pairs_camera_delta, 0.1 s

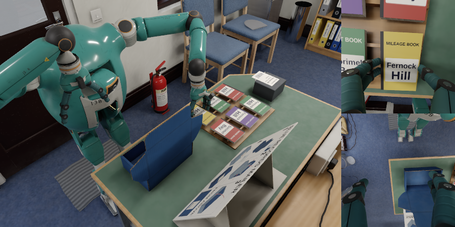R -274 -19 814, 4 73 69, 71 -51 49, 126, tips 0 -75 146, 12 74 147, -12 74 147. L 137 -8 1188, 13 78 61, -69 51 -51, 77, tips 0 51 146, 12 -43 147, -12 -43 147. Base. Camera 847, -4 -73 -69

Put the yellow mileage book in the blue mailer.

R: position x=+0 y=+0 z=+0 | L: position x=-2 y=-20 z=-21 rotation rx=+0.0 ry=+0.0 rz=+0.0 grip=-15 thumb thumb_x=+0 thumb_y=-19 thumb_z=-2 index index_x=+0 index_y=+16 index_z=-2 middle middle_x=+0 middle_y=+16 middle_z=-2 | base forward=+0 left=+0 turn_left=+0.0
